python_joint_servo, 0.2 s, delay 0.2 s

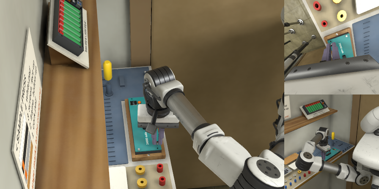R joints -43 111 77 123 65 89 -152, 589 -151 59, 0 0 -100, 94 -34 0, 6. Torso joints 477. Camera 899 635 1021, -23 -69 -68, -95 32 0
arm.servo_j([-0.749, 1.940, 1.338, 2.143, 1.142, 1.555, -2.659])
arm.gripper.move(0.006)
torso.move(0.477)

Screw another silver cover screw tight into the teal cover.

arm.servo_j([-0.770, 1.949, 1.347, 2.147, 1.139, 1.542, -2.721])
